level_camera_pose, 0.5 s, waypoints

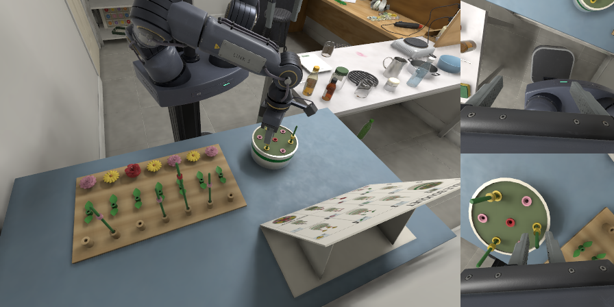R 152 497 493, 0 100 -1, -41 0 -91, 26. L 193 281 839, 0 100 0, -81 0 -59, 110. Camera 632, 4 76 64, 100 -6 0
R538624373500600499459500409026 L548570460500600500419500441110

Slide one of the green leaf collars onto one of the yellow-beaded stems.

R538620373500600500459500409026
